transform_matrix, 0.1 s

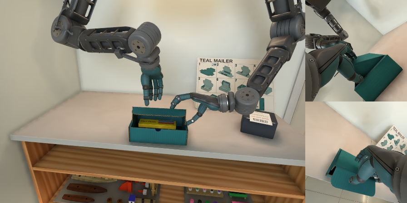R 156 -73 167, 12 4 -99, -99 11 -11, 62, tips 15 9 125, 21 85 126, 4 85 125, -13 86 121. L 131 47 104, 6 -67 -74, 25 72 -64, 67, tips 14 -8 125, 21 -90 125, 4 -90 125, -13 -92 122. Base. Camera 738 14 387, -92 -12 -36, -14 99 2
right matrix: -0.107 -0.987 0.119 0.156 -0.993 0.112 0.035 -0.073 -0.048 -0.115 -0.992 0.167; gripper: 0.062; thumb: 0.015 0.009 0.125; index: 0.021 0.085 0.126; middle: 0.004 0.085 0.125; ring: -0.013 0.086 0.121
left matrix: -0.967 0.247 0.060 0.131 0.144 0.725 -0.674 0.047 -0.210 -0.643 -0.736 0.104; gripper: 0.067; thumb: 0.014 -0.008 0.125; index: 0.021 -0.090 0.125; middle: 0.004 -0.090 0.125; ring: -0.013 -0.092 0.122
base: 0.000 0.000 0.000

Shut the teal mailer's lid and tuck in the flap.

right matrix: 0.004 -0.988 0.152 0.155 -1.000 -0.007 -0.017 -0.066 0.018 -0.152 -0.988 0.157; index: 0.021 0.086 0.126
left matrix: -0.968 0.245 0.058 0.130 0.143 0.724 -0.675 0.047 -0.207 -0.644 -0.736 0.100; gripper: 0.077; thumb: 0.016 0.003 0.124; index: 0.021 -0.089 0.125; middle: 0.005 -0.090 0.125; ring: -0.012 -0.087 0.122
